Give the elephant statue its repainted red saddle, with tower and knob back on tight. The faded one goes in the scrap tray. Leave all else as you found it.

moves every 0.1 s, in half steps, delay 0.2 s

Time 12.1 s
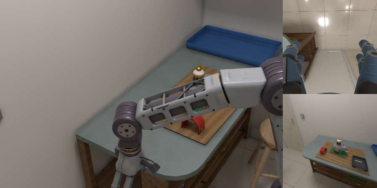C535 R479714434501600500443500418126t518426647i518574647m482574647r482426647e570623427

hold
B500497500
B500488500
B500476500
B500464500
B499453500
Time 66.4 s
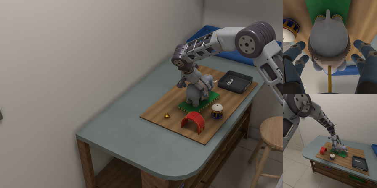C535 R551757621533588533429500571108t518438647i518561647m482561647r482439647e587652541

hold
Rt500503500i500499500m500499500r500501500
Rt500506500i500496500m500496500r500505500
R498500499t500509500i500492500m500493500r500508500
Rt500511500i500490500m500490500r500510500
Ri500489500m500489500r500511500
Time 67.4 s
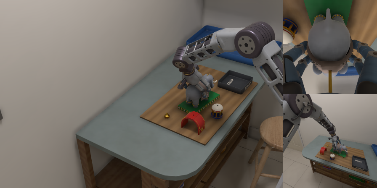C535 R551758621533588533429500571091t518446647i518553647m482551647r482448647e587652542

Rt500514500i500477499m500477499r500524499
Rm500479499
hold
R500496500
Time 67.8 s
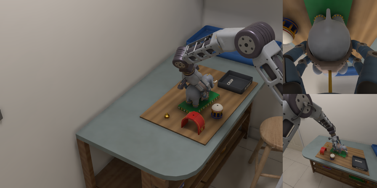C535 R551758621533588533429500571088t518447647i518551647m482549647r482449647e587652542

R500474500
R500446500i500478499
R500428500
R501422498
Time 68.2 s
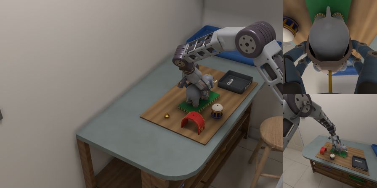C535 R551752621533588533429500571087t518447647i518551647m482549647r482449647e588650540

R501420498
R506422502
R521434516500506500500
R542446531500512500500
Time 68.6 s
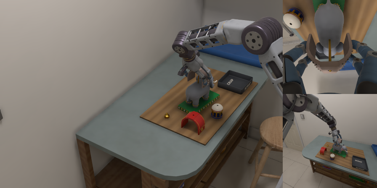C535 R552736621533588533429500571087t518447647i518551647m482549647r482449647e592645536

R568468553500522500500
R591486568501528498500
R601508578501530498500
R603522579500530500500
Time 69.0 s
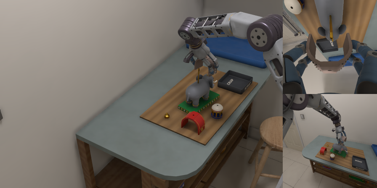C535 R565728631538588528440500580087t518447647i518551647m482549647r482449647e598645541

R601536578500530500500
R598546576500528500500
R592556571501528498500
R587568567501530498500
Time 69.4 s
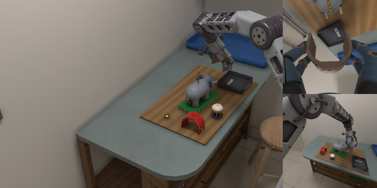C535 R587735647542589519459500591087t518447647i518551647m482549647r482449647e604653555

R576582559501530498500
R561590548500528500500
R537580530502520501500
R518560513503514500500
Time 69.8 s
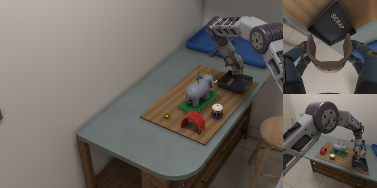C535 R604752660546588509480501598087t518447647i518551647m482549647r482449647e608668569

R505530504
R500512503500502500500
R500500500
hold
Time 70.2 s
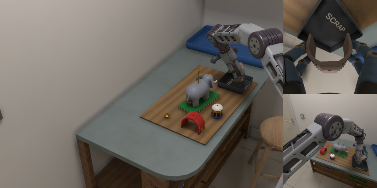C535 R607760661547588507487500599087t518447647i518551647m482549647r482449647e608673573

R498502499
R498520499500498500500
R500538500
R499546502500498500500
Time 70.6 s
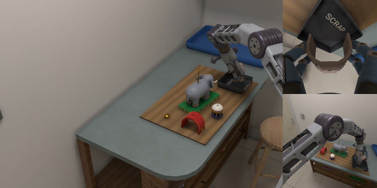C535 R606762661546588507486500599087t518447647i518551647m482549647r482449647e608673573

R499544502
R500534500
R500522500
R500508500
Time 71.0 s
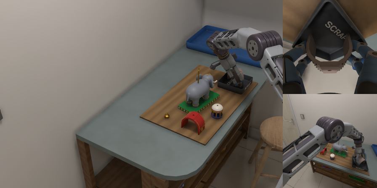C535 R606771661546588507485500599087t518447647i518551647m482549647r482449647e607677575

R500502500
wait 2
Rt500506500i500489500m500490500r500512500
R500500500t500499500i500500501m500500501r500500501
Ri500501500m500501500r500499500
hold
Rt500499500i500500499m500501500r500499500
R498494499i500501500
R488474499t500495500i500505500m500505500r500495500
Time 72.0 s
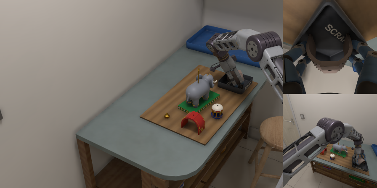C535 R606772661546588507485500599091t518445647i518553647m482551647r482447647e607678575

R475452496i500506501m500507500r500495500
R465436494t500497500i500504500
R460428493
R456418489500498500500
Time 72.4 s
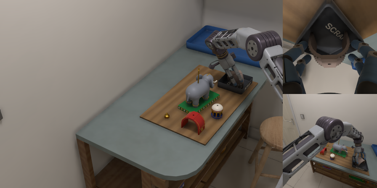C535 R603765661546588507485500599101t518441647i518558647m482556647r482443647e605675573

R449410485500496500500
R439404475498490499500
R433402463498486499500
R426410445500482500500
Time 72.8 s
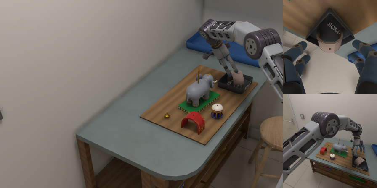C535 R593747658546588508483500599101t518441647i518558647m482558647r482442647e601669568

R424422431500480500500
R421438419500478500500
R421452409500476500500
R424468401500476500500
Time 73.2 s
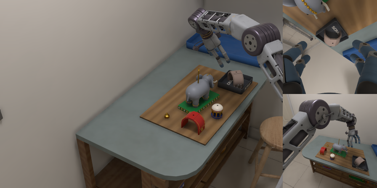C535 R576728646545588515469500595101t518441647i518558647m482558647r482442647e597657555

R429484395498478499500
R433498390497478500500
R435508387499478502500
R438520386499478502500
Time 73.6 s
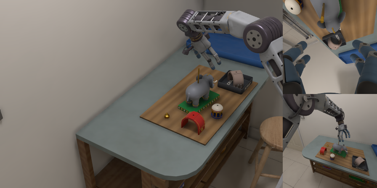C535 R560723625542588522453500588101t518441647i518558647m482558647r482442647e594645538

R442530387500478500500
R447538388500478500500
R448546389499478502500
R453554392497476500500
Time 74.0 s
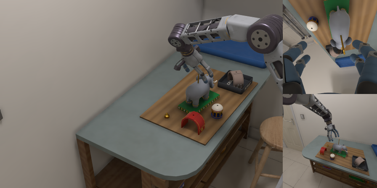C535 R547727601538588530439500579101t518441647i518558647m482558647r482442647e592639524

R458562396497476500500
R465574404499480502500
R472580417500484500500
R485572446500488500500
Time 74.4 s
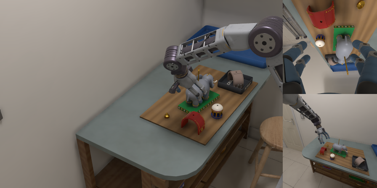C535 R537740578532588535426500567101t518441647i518558647m482558647r482442647e588637514

R498556476499492502500
R502530494
hold
hold
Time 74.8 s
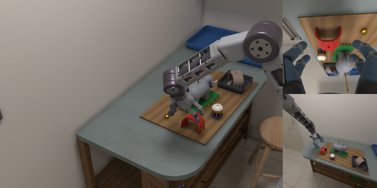C535 R534754568529588537421500561101t518441647i518558647m482558647r482442647e584639513

hold
R500500500
hold
R505514506t500497500i500503500m500503500r500496500
R515536516i500504500m500504500
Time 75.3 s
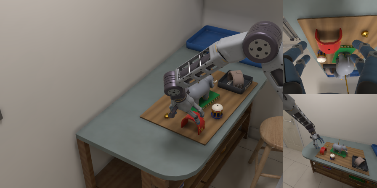C535 R534754568529588537421500561101t518441647i518558647m482558647r482442647e584639513

R524560525
R526572529
R524568528
R517552520500498500500
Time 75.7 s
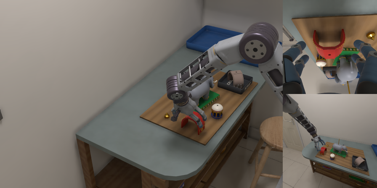C535 R539765573529588537421500561107t518438647i518562647m482562647r482438647e581643517

R510532513
hold
R502500501500500500500
hold
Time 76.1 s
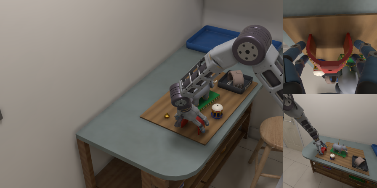C535 R541773576529588537421500561108t518438647i518562647m482562647r482438647e579646521

hold
Rt500504500i500497500m500498500r500503500
R498500499t500508500i500493500m500495500r500506500
Rt500511500i500490500m500492500r500509500
Rt500509500i500489500m500490500r500511500
Rt500506500i500489500m500490500r500511500
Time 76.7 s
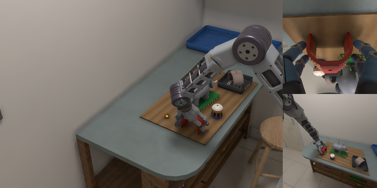C535 R541772576529588537421500561098t518444647i518558647m482559647r482442647e579646521

Rt500494500i500498500m500501500r500501500
Rt500500501i500491501m500495501r500505501
Rt500507500i500483500m500487500r500514500
Rt500513500i500477499m500480499r500521499
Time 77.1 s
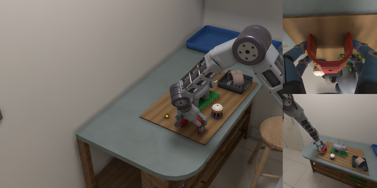C535 R541773576529588537421500561092t518445647i518553646m482553647r482448647e579646521

Rr500521499
R500486500
R500462500
R497430508500502500500
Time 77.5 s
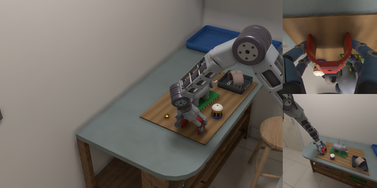C535 R541772576529588537421500561088t518447647i518550647m482549647r482449647e579646521

R491404516500504500500
R486392532500506500500
R480396550500508500500
R482410571500508500500
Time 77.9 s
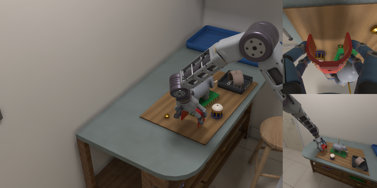C535 R540756578529588537422500562088t518447647i518550647m482549647r482449647e586640518

R487424588500508500500
R502444601501508498500
R521460608501506498500
R539476604501506498500
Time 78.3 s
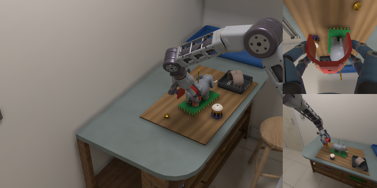C535 R537738594531589535426500567088t518447647i518550647m482549647r482449647e587642524

R555488593
R555496573
R546496552
R529500532
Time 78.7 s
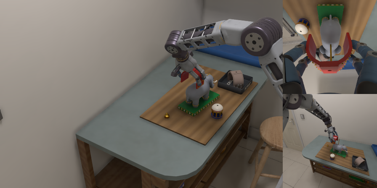C535 R546733616533588533428501569088t518447647i518550647m482549647r482449647e591644534

hold
hold
hold
R500500500
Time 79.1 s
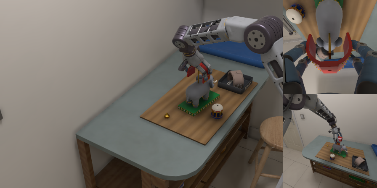C535 R551733621533588534428500569088t518447647i518550647m482549647r482449647e593644535

R500506500500502500500
R500518500500506500500
R499526502500508500500
R499526502
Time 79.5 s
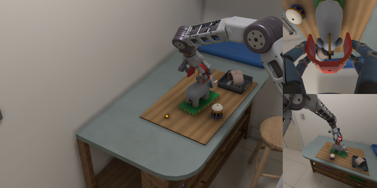C535 R551735621533588533429500571088t518447647i518550647m482549647r482449647e592645536

R500518500
hold
hold
hold
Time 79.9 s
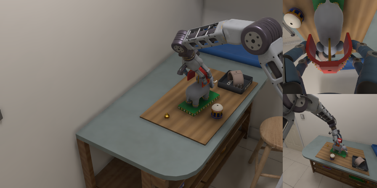C535 R551739621534588532431500572088t518447647i518550647m482549647r482449647e591647537

R499510502
R499520502
R500516500
hold
hold
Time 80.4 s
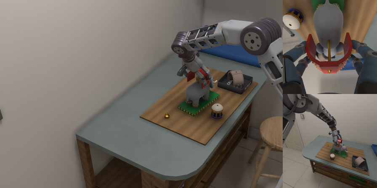C535 R551742621534588533431500572088t518447647i518550647m482549647r482449647e590647538

hold
R500526500
R500552500
R497568500
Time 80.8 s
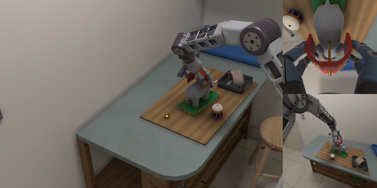C535 R551743621534588533431500572088t518447647i518550647m482549647r482449647e590648538

R498564499
R500550500
R500528500
R500512500
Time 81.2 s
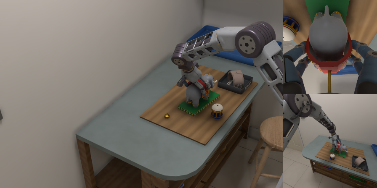C535 R551756621534588533431500572088t518447647i518550647m482549647r482449647e587652542

hold
R500502500
hold
Rt500508501i500485500m500488500r500516500
Rt500503500i500495500m500496500r500505500
R500500500t500499500i500501500m500501500r500499500
hold
Rt500499500i500501500m500501500r500499500
Rt500499500
R498496499t500497500i500503500m500503500r500497500
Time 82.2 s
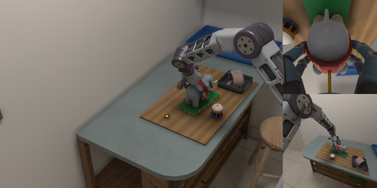C535 R551758621534588533431500572092t518444647i518553646m482551647r482447647e586653542

R492478491t500496500i500506500m500506500r500494500
R485458484t500497500
R478442479t500499500r500497500
R478436476499498502500i500501500
R487432470494490505500
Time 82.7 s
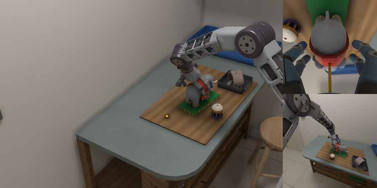C535 R548750618534588533431500572101t518441647i518558646m482557647r482442647e587650539

R502436464488480509500
R530448457482470514500
R559464451477460518500m500501499
R584488448472454517500
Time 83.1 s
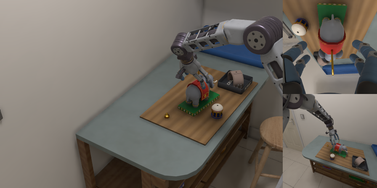C535 R548737611524592530421500562100t518441647i518558646m482557647r482442647e595640531

R595514449471454516500t500501500
R588542459469454512500
R572558471468456509500
R542560484474462505500
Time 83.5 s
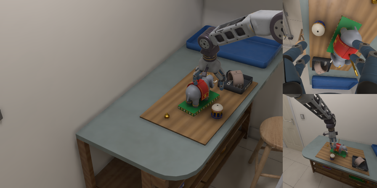C535 R566739600505599515405500532100t518442647i518558646m482558646r482442647e612630524

R520548493480472503500
R506530499489484502500
R502510501
hold
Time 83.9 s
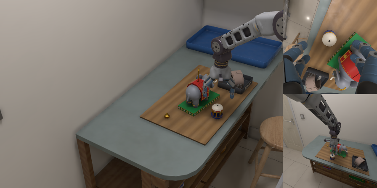C535 R572749597500600500401500512100t518442647i518558646m482558646r482442647e613633530

hold
R500526500t500501499i500498500m500497500r500501499
R502554501t500505499i500494500m500494500r500504499
R502576501t500508500i500491500m500491500r500508500
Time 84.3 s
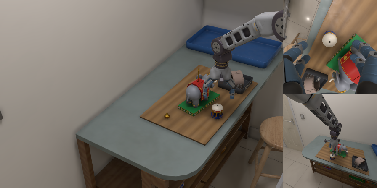C535 R572751597499600500401499512099t518442647i518558646m482558646r482442647e613633531

R500578500t500510500i500489500m500489500r500510500
R500566500t500509500i500489500m500494500r500511500
R500544500t500506500i500495500m500494500r500506500
R500522500t500505500i500495500m500495500r500506500
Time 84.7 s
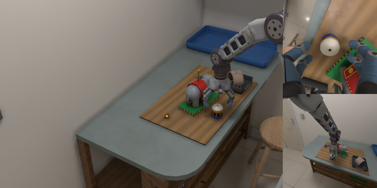C535 R572767597500600500401500512078t518453646i518547646m482547646r482452646e609638538

Rt500499501i500491500m500490500r500509500
Rt500516498i500467493m500467494r500533494
Rt500498500i500500501m500500501r500501500
Rt500499500i500506501m500505501r500495501
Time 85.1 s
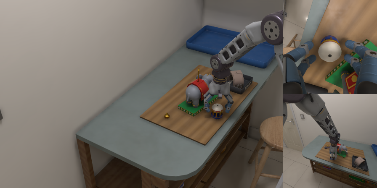C535 R572769597500600500401500512060t518458647i518534646m482535646r482465646e608639539

Rt500497501i500513502m500511502r500488502
Rt500506500m500499500
Rt500510500m500492500
Rt500511500m500490500
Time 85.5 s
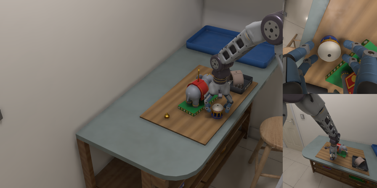C535 R572769597500600500401500512062t518460647i518539647m482537647r482462647e608639539

Rt500511500m500488500
Rt500511500m500489500
Rt500506500m500495500
Rt500508497i500488498m500489496r500512498
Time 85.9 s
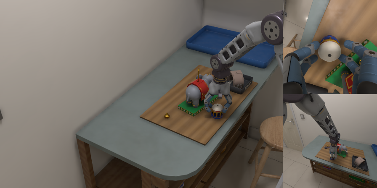C535 R572769597500600500401500512050t518473647i518539646m482526647r482461647e608639539

Rt500513495i500479496m500480493r500521496
R500496500t500515494i500477495m500477491r500523495
R500472500500498500500t500517495i500483496m500476492r500518496
R499440502500494500500t499518494i500487497r500510497
